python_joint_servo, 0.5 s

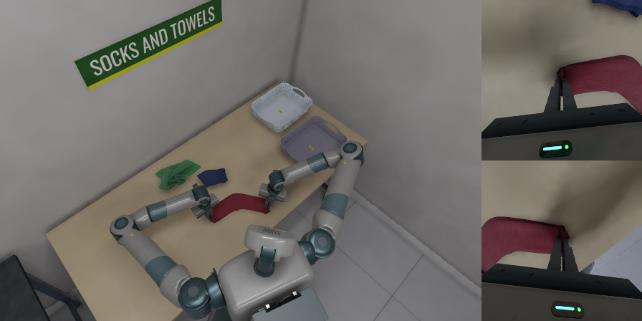R joints 104 54 -123 136 -102 64 -59, 430 -240 15, 4 9 -100, -62 -78 -9, 4. L joints 78 29 -88 120 -103 86 -76, 493 58 15, 3 -10 -99, 24 -97 11, 6. Torso joints 635. Base. Camera -194 206 1487, 52 -24 -82, -40 -92 1
right.servo_j([1.808, 0.937, -2.139, 2.370, -1.774, 1.114, -1.037])
right.gripper.move(0.004)
left.servo_j([1.364, 0.514, -1.544, 2.089, -1.795, 1.492, -1.330])
left.gripper.move(0.006)
torso.move(0.635)
base.move(0.000, 0.000, 0.000)

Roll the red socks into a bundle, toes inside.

right.servo_j([1.910, 0.634, -2.063, 2.198, -1.468, 1.271, -1.090])
right.gripper.move(0.006)
left.servo_j([1.321, 0.629, -1.471, 2.178, -1.831, 1.349, -1.365])
left.gripper.move(0.000)
